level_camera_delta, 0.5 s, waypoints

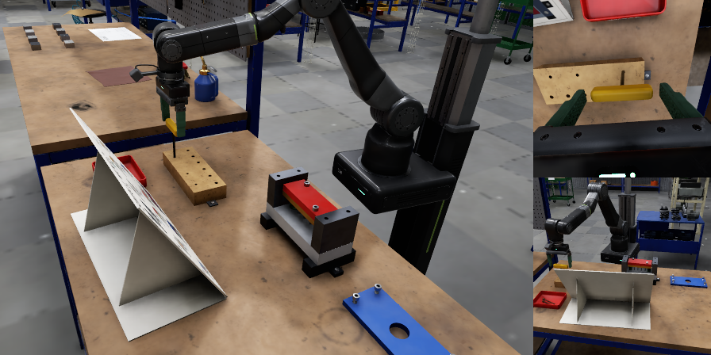R -224 481 1066, 0 100 -1, -52 0 86, 104. Base. Camera 624, 3 51 86, 100 -6 0

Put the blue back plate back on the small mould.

R545464450501482500506 B500500500
